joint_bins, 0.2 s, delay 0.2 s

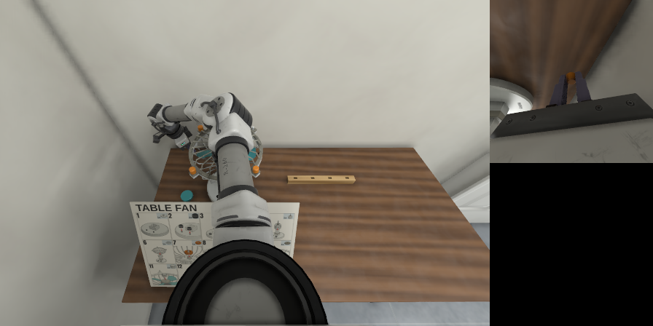R joints -1 97 -124 64 -84 73 -55, 839 239 57, 17 -27 -95, 87 49 1, 17. Torso joints 675. Base. Head 0 52. Camera 245 0 700, 62 0 -78, 0 -100 0

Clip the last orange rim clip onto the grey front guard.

143 145 136 144 133 132 117 1 128 128 128 128 128 128
